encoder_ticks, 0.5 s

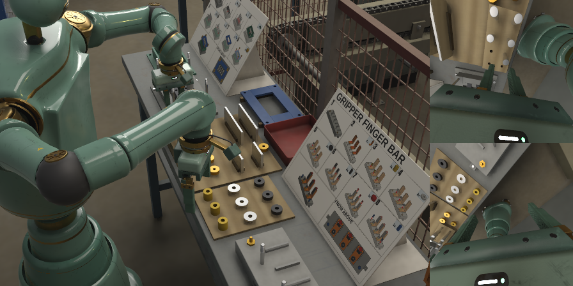R joints 121 49 -105 104 -109 109 -152, 472 -246 219, -1 -1 -100, -17 -98 1, 110. L joints 75 56 -67 136 129 -127 56, 348 215 127, 1 0 -100, -91 -41 -1, 30. Torso joints 331. Base. Camera 607 -1144 1041, -8 79 -61, 100 9 -2
3420,2602,850,3231,803,3283,320,110,2899,2683,1289,3593,3513,602,2688,30,331,0,0,2048

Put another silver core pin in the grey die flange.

3420,2602,850,3231,803,3283,320,110,2876,2662,1276,3599,3475,616,2703,30,331,0,0,2048
